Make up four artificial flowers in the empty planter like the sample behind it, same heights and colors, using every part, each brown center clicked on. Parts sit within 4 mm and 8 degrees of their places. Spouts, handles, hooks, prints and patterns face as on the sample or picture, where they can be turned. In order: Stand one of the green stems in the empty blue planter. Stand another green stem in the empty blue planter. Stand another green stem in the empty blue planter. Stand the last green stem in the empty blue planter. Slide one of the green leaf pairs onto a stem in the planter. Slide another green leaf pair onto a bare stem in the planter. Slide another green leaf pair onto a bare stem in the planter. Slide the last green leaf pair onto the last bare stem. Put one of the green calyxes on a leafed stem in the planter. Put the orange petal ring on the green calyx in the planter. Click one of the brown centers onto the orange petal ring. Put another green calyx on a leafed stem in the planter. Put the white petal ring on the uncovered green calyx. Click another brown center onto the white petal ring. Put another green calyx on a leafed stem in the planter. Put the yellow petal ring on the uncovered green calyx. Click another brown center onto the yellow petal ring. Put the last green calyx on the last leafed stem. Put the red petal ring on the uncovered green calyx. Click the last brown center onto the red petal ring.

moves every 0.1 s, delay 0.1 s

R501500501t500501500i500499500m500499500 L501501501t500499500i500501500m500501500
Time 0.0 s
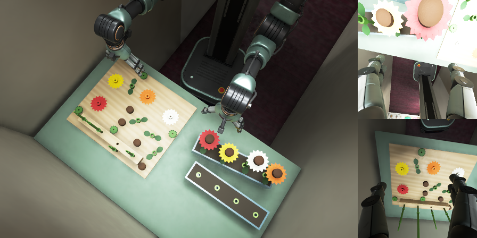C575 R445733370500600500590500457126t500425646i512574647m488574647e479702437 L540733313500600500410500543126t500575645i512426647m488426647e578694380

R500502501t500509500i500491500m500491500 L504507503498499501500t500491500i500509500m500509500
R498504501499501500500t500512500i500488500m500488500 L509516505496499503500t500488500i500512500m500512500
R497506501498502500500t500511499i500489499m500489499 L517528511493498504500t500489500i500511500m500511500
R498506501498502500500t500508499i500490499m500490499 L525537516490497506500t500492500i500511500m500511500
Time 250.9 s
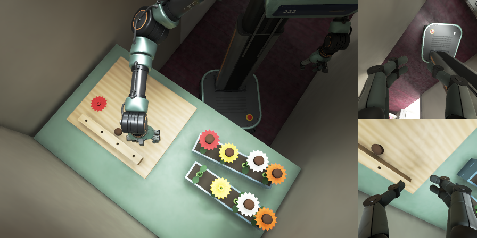C575 R463752299502600496600498510051t500466645i512534647m488534646e472683379 L656788394502600500400502497039t500529645i512472647m488472647e654679455

B494489500
hold
hold
hold
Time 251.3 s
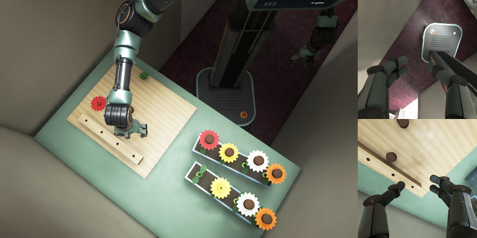C575 R454753303503600496600497510051t500466645i512534647m488534646e465683383 L648788399503600500400503497039t500529645i512472647m488472647e647679459

hold
hold
hold
hold
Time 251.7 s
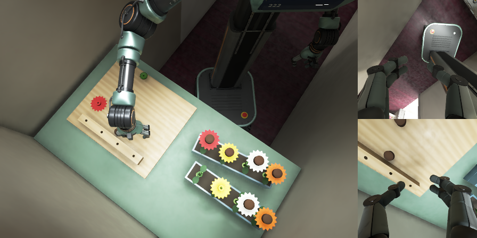C575 R456753303503600496600497510051t500466645i512534647m488534646e466683383 L649788398503600500400503497039t500529645i512472647m488472647e647679458

hold
hold
R495506503500503500500
R488512505500507500500
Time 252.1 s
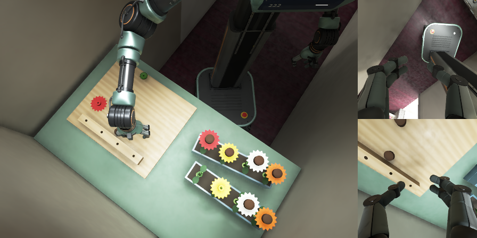C575 R456752303503600496600498510051t500466645i512534647m488534646e465683383 L649788398503600500400503497039t500529645i512472647m488472647e647679459

R481519508500511500500
R477524510500515500500
R474528512500517500500
R473528511499517501500
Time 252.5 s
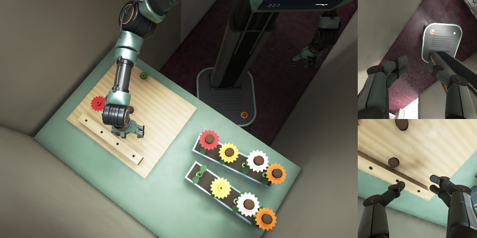C575 R449760306502600496600497494051t500466645i512534647m488534646e466683383 L649788398503600500400503497039t500529645i512472647m488472647e647679459

R472528511499517501500
R473527511500517501500
R476525510500516501500
R480521508500513501500
